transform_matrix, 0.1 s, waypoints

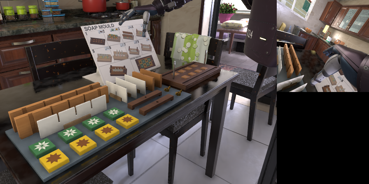R 410 -385 1040, 45 24 -86, 89 -5 46, 81, tips 13 -10 103, 18 89 104, 3 90 105, -11 90 102, -24 88 86. Base. Camera 349 471 1166, 4 -91 -42, -100 -4 -1
matrix: -0.069 0.889 0.452 0.410 0.969 -0.047 0.241 -0.385 0.236 0.455 -0.859 1.040; gripper: 0.081; thumb: 0.013 -0.010 0.103; index: 0.018 0.089 0.104; middle: 0.003 0.090 0.105; ring: -0.011 0.090 0.102; little: -0.024 0.088 0.086
base: 0.000 0.000 0.000

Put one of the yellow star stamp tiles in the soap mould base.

matrix: -0.067 0.900 0.430 0.457 0.975 -0.033 0.221 -0.310 0.213 0.434 -0.875 1.008
